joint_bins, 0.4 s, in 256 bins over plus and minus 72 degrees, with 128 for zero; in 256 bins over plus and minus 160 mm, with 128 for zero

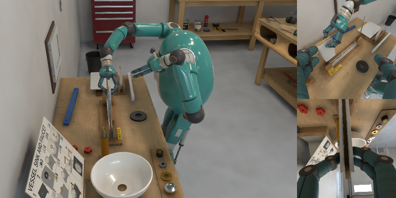R joints 112 7 -91 60 -36 36 45, 421 331 289, -9 76 -64, -99 -12 1, 13, tips 0 -15 144, 12 15 145, -12 15 145. L joints -1 60 75 134 -59 98 -91, 242 360 433, 64 -55 -54, -66 -75 0, 109, tips 0 64 145, 12 -63 147, -12 -63 147. Torso joints 483. Base. Camera 299 1714 1069, -6 -86 -51, -100 5 3

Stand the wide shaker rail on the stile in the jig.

127 127 128 126 128 129 127 0 128 128 128 128 128 128 128 128 128 128 128 128 128 128 128 128 222 128 128 128 128 128 128 128 128 128 128 128 128 128
